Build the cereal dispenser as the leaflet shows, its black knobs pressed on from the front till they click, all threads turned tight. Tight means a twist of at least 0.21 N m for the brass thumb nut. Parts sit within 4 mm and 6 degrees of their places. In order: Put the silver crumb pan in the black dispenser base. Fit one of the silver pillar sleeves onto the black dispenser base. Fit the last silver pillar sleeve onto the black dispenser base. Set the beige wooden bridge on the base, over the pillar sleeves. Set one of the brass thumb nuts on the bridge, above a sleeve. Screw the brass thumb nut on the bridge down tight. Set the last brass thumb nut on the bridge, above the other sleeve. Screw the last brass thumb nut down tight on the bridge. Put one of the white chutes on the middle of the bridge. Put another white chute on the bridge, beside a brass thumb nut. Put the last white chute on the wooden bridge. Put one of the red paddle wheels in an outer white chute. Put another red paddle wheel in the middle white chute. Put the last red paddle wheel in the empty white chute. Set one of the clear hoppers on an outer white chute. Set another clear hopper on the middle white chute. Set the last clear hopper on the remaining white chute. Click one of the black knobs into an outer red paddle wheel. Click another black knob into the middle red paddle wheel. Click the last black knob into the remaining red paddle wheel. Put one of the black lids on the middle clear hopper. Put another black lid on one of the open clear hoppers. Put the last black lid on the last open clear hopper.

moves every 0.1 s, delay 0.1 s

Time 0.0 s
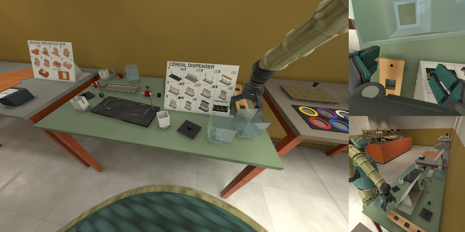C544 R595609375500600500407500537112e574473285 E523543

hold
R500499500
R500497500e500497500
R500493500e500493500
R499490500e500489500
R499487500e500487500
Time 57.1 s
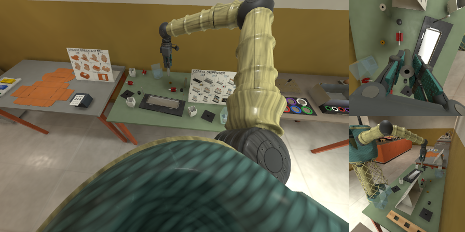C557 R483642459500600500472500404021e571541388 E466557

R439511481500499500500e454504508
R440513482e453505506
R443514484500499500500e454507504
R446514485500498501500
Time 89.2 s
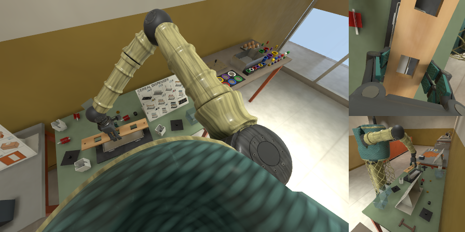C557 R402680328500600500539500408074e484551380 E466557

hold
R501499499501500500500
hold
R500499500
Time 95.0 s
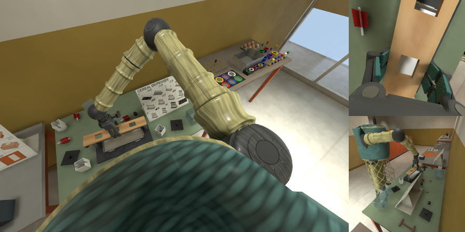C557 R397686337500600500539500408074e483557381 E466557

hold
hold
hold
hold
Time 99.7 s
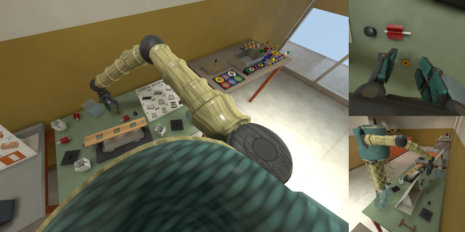C557 R374692394500600498404500471052e476570378 E466557

R486532530501526500500e481542486
R492532518501517500500
R496520508
R499507502501502501500
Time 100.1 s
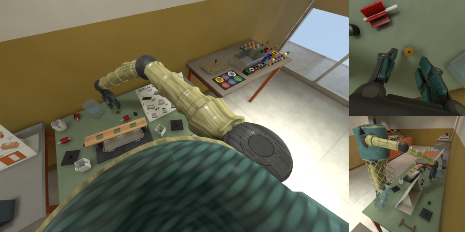C557 R370707405501600498400501506052e468588372 E466557

hold
hold
hold
hold
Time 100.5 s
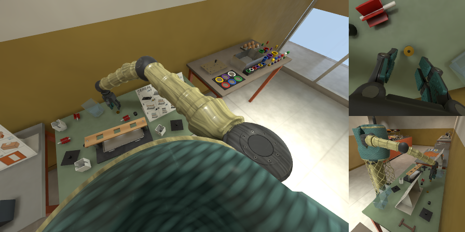C557 R370707406500600498400500506052e467589371 E466557

R499500499
hold
hold
R500500499
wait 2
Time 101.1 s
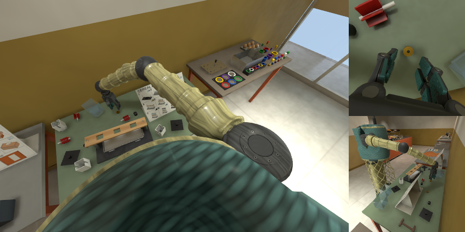C557 R369707405500600498400500506052e467589371 E466557

R499511493
R498523488
R498528489
R499524495501500500500
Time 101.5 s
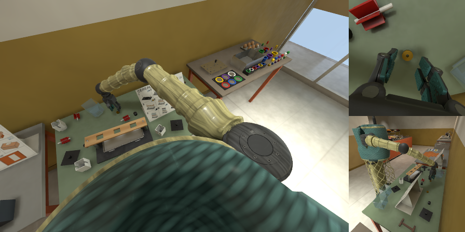C557 R369712403500600498400500506052e466592370 E466557

R500519498
R500515498
R499508499
hold
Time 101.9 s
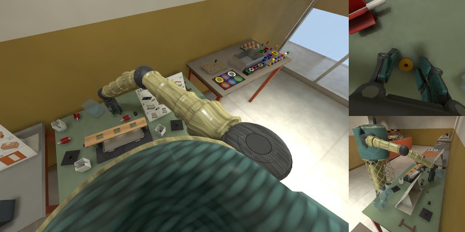C557 R369722401500600499400500506052e463599367 E466557

hold
hold
R501500501500500500463
hold
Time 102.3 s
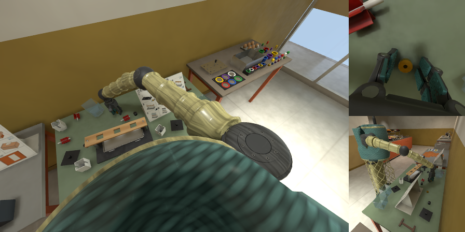C557 R369722401500600499400500506052e463599366 E466557

hold
hold
hold
hold
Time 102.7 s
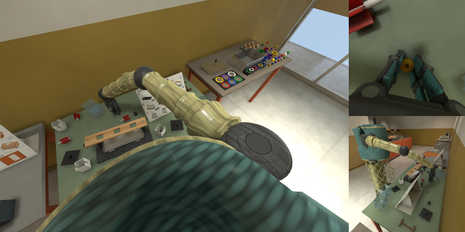C557 R369722401500600499400500506025e463599366 E466557

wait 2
R503489497e507490508
R508476494500497500500e513474516
R519467490500485500500e523462524
R529467483500473500500
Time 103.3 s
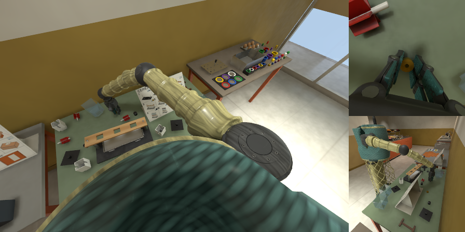C557 R370717400500600500400500504025e467593370 E466557

R533470480499467500500
R533473480499465499500e531466520
R531477481499464499500
R528478482499464500500
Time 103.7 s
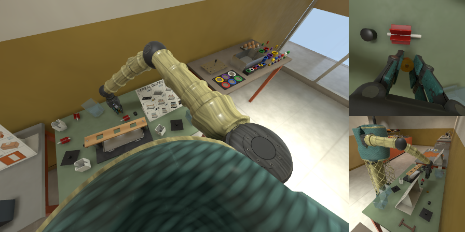C557 R383704392499600500409499459025e480575380 E466557

R528479482499464500500e526478512
R528481482500463499500e527482511
R527482483500463499500e527484510
R526482484500464500500e524482508
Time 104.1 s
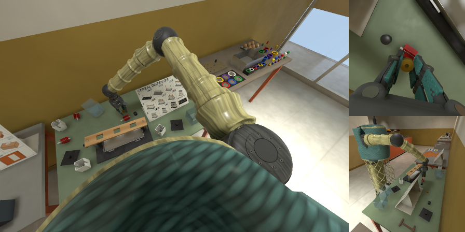C557 R396695384499600500443500418025e492565386 E466557

R526482484499464500500e523484507
R526482483499464499500e523484506
R526483483500465500500e525485506
R526483483500464500500e524485505
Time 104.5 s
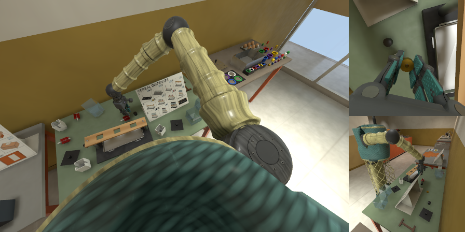C557 R407688377499600500495500400025e503558389 E466557

R527483482500464499500e523486504
R528483482500465499500e523484503
R530483481500465500500e526485503
R532484480500465500500e528486503
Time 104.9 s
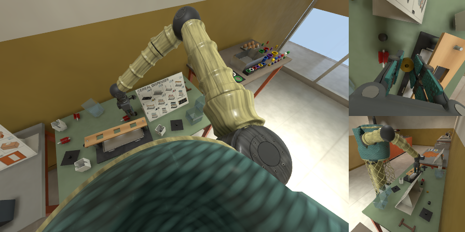C557 R419680369499600501548501412025e513551391 E466557

R535486478499465499500e527486502
R535489478500468499500e525487501
R530496481500475499500
R523503485500483499500
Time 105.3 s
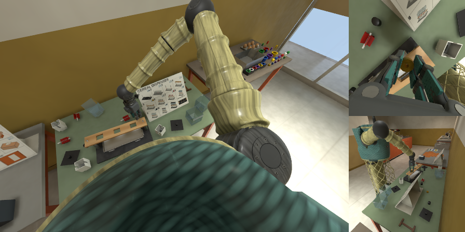C557 R434674360498600501585502448024e525544392 E466557

R514509491500491499500
R506511496500497500500
R502507498
hold
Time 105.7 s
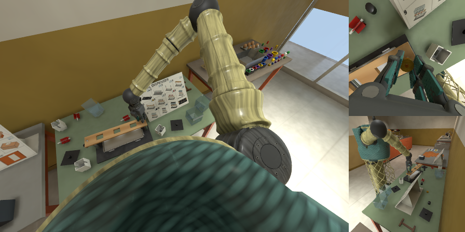C557 R441677356499600501593502463024e528544392 E466557

R500499500500500500500
hold
hold
R500501500
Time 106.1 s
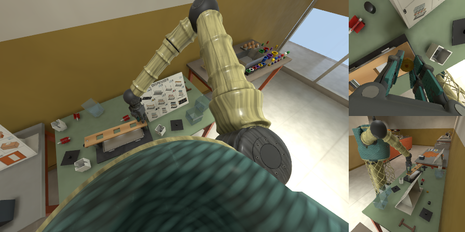C557 R441678356499600501593502463024e528544392 E466557

R500502500e501505501
R499504500
R499505500
R500504499
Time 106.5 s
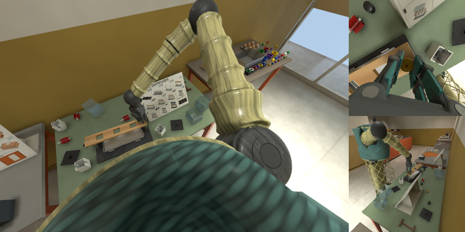C557 R441679356499600501593502463024e528546392 E466557

R500503499
R500504499
R499504500
R499504500
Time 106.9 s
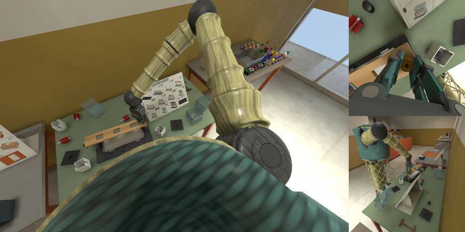C557 R441681356499600501593502463024e527547393 E466557

R499504499
R499503499
R499501499
R499500499
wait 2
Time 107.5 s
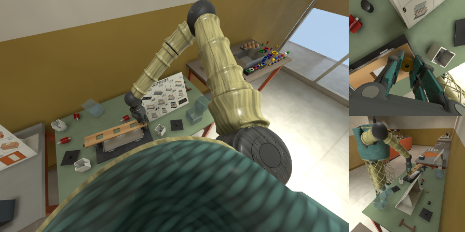C557 R441682356499600501593501463024e526547393 E466557

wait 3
R499500499500522500500
R499500499500544501500e505506502
R499500499500551501500
R499500499500552501500e505509502
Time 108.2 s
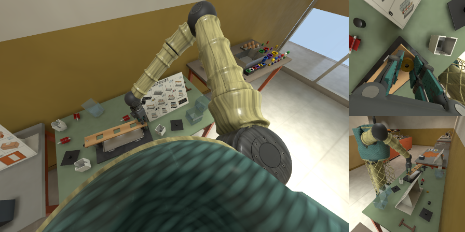C557 R441682356499600501570501428024e527548393 E466557

R499500499500552501500e509510503
R499500499500552501500
R499500499500552501500e506508502
R498500499500552501500e508511503
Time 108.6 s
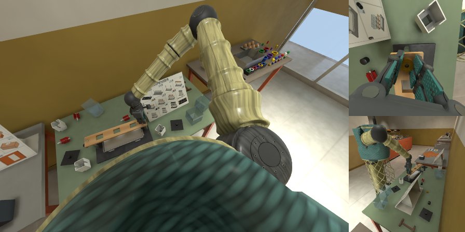C557 R441682356499600501498501400024e529551394 E466557

R499500499500552501500
R499500499500552501500e507509502
R498500498500552501500
R498500498500551501500e507511502
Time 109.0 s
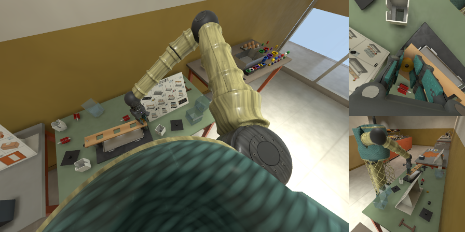C557 R441682356499600501427500431024e532555395 E466557

R498500498500551501500
R498500498500552501500e507510502
R498500498500543501513
R498500498500522501500
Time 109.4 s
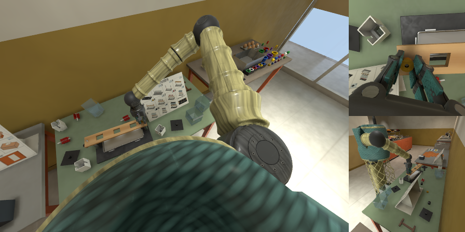C557 R441682356499600501400499502025e534559395 E466557

R499500499500497501500
R500500500500471500500e500496500
R500499500500454500500e497494499
R500499500500449500500e497491499
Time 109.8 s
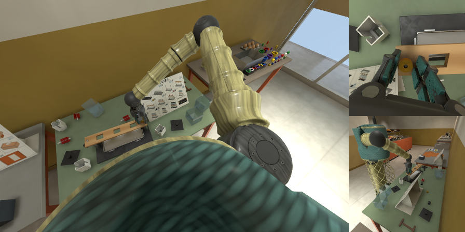C557 R441682356499600501401499483038e534560395 E466557

R500500500500449500500e494491498
R500500500500449499500e495492499
R500500500501449499500
R500499500500448500500
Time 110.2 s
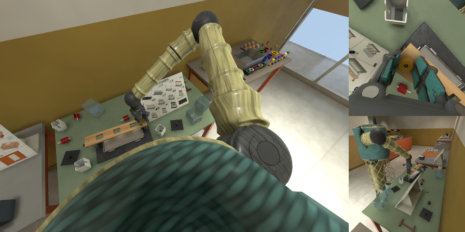C557 R441682356499600501442500419038e532556395 E466557

R500499499500448500500e477468491
R500500500500449500500e470460488
R499499501501449499500
R500499500501449499500e491489496
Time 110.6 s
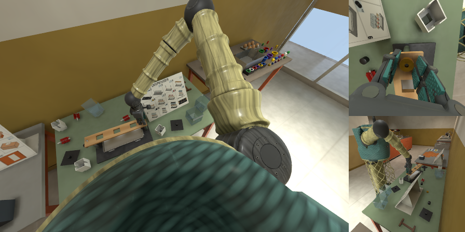C557 R441682356498600501517501402038e523544391 E466557

R501500500500449499500
R501500501500449500500e497496498
R499499500500449500500e499497499
R500499499500448499500
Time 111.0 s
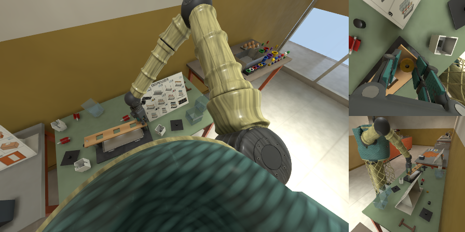C557 R441682356498600501582502442038e520540390 E466557

R500500499500448499500e497496499
R500500500500449500500
R500500500500448500500e496496498
R500500500500449500500e497496498
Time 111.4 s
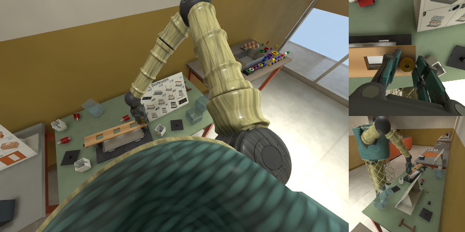C557 R441682356499600500598501517038e518538389 E466557

R499500500500449500500e496497498
R499499500501449500500e498497499
R500499500501449500500
R501500500500448499500e496497498
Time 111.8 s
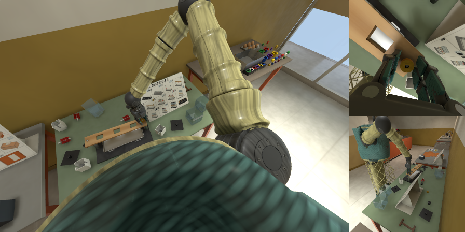C557 R441682356498600501558500582038e517537388 E466557

R500500499500449499500
R500500499500454500484e498499499
R500499500500471500500
R500500500500489500500
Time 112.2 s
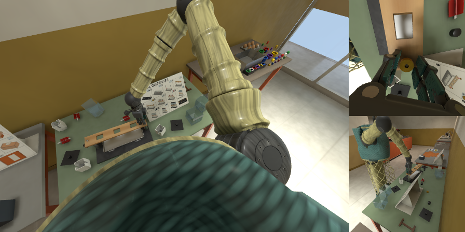C557 R441682356498600501490499600030e516535388 E466557

R499500500500497500500
hold
hold
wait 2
R500500500500521500500e502502501
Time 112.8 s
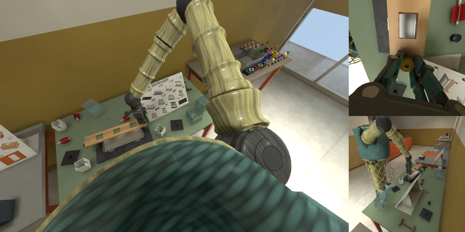C557 R441682356499600501485499599026e515535387 E466557

R500500500500542500500e504504502
R499500500500550500500
R499500500500550500500e501502501
R499500500500550501500e506505503
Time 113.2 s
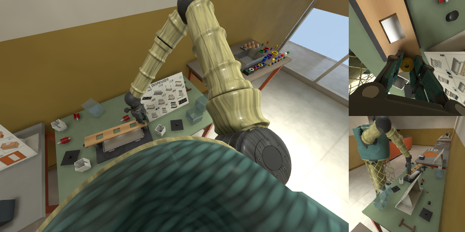C557 R441682356499600501535500594026e516535388 E466557

R499500500500549501500
R499500500500549501500e504504502
R499500500500550501500
R499500500500550501500e504505502
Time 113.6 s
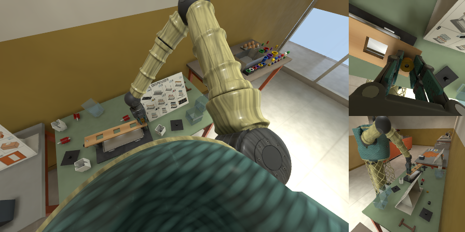C557 R441682356499600501589501545026e517537389 E466557

R499500500500550501500e506506503
R499500500500549501500
R499500500500549501500e504504502
R499500500500550501500e504506502
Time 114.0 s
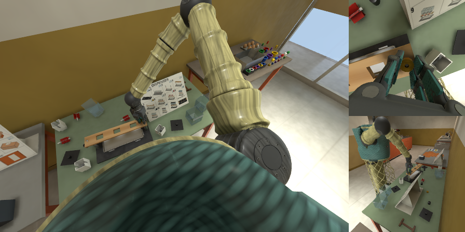C557 R441682356499600501596501471026e519539389 E466557

R499500500500550501500e504507502
R499500500500549501500
R499500500500550501500e505506502
R499500499500550500500e506507503
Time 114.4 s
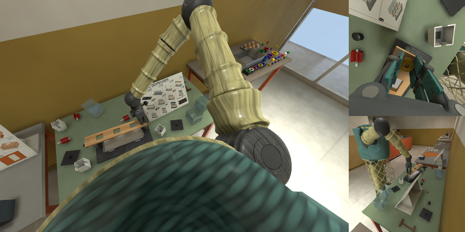C557 R441682356499600501550501413025e520541390 E466557

R499500499500550501500
R499500499500550501500e504506502
R499500499500549500500
R499500499500549501500e507507503
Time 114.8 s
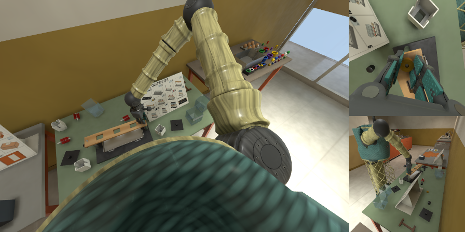C557 R441682356499600501476501403025e522543391 E466557

R499500499500550501500
R499500499499549501500e505508502
R499500499499549501500e508508503
R499500499500550501500e507509503
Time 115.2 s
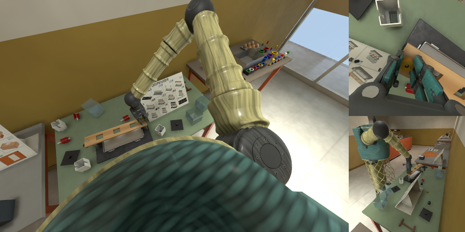C557 R441682356499600501416500446025e524545392 E466557

R499500499500550501512
R499500499499536501500
hold
R500500500500488500500e491488496
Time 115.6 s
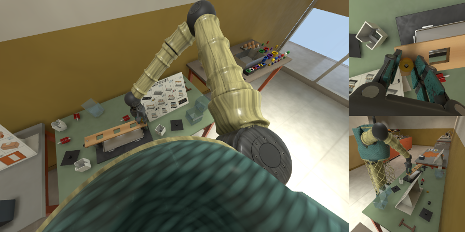C557 R441682356499600501401499510038e526548393 E466557

R500500500500465500500
R499499499501452499500
R500499500501449499500
R501500500500449500500e494493497
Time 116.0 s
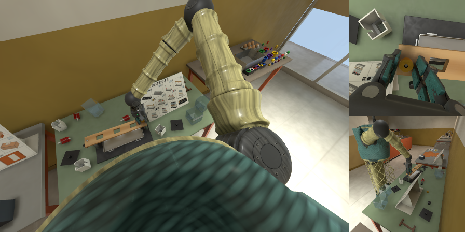C557 R441682356499600501405499468038e522543391 E466557

R500500500500448500500e498496499
R500500500500448499500
R500500500500449499500e496496498
R499499500500449500500
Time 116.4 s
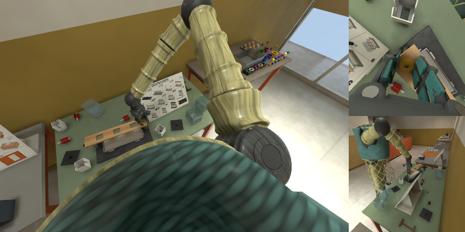C557 R441683356499600501456500410038e519540390 E466557

R500499500500448500500e497496498
R500500500500449499500e497497499
R500500499500449499500
R500500500501448500500e496496498
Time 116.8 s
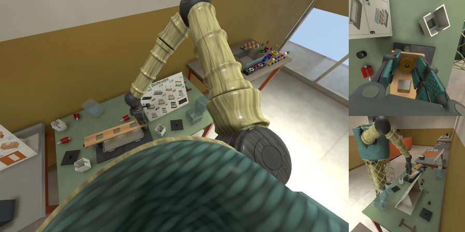C557 R441682356499600500532501405038e518538389 E466557

R500499500501448500500
R500500500500449500500e498497499
R500500500500449500500e499499499
R500500500500450499500e498498499
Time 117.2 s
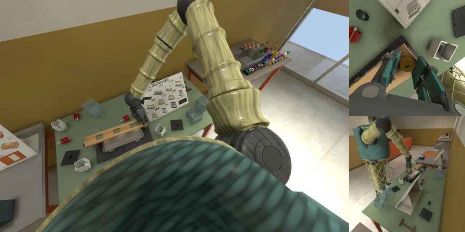C557 R441682356498600501590502456038e516536388 E466557

R500499500500451499500
R499499499500451500500e497497498
R499500499500451500500e498499499
R500500500500450500500
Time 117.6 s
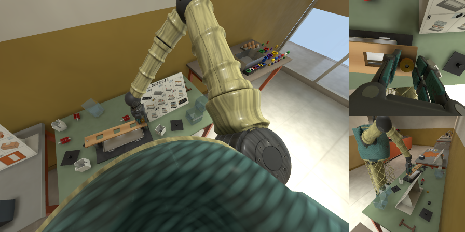C557 R441682356499600501596501529038e515535387 E466557

R500500500500450500500e498498499
R500500499501451499500
R500500500501452499500e498498499
R500499500500451500500
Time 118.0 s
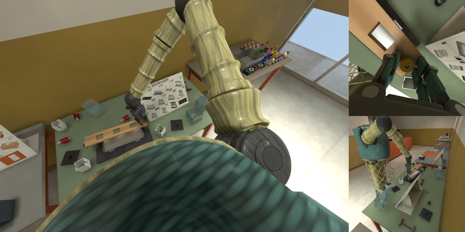C557 R441683356499600501550500587038e513534387 E466557

R501499500500453500484e501500500
R500499500500469499500
R499500500500487499500
R499500500500497500500
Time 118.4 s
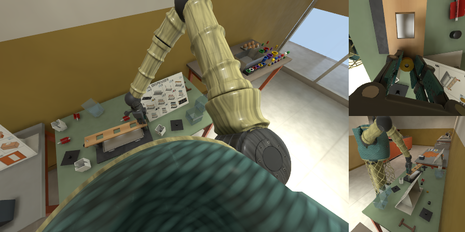C557 R441682356499600501488499599026e513533386 E466557

hold
hold
R499500500500521500500
R499500500500542501500e502502501
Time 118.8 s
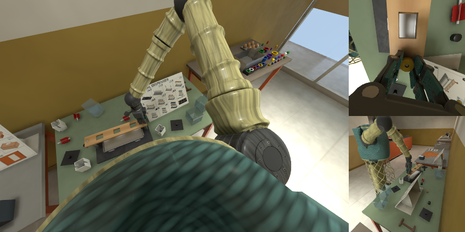C557 R441682356499600501485499599026e513533386 E466557

R499500500500549501500e504504502
R499500500500550501500e503504502
R499500500500550501500
R499500500500550501500e504504502
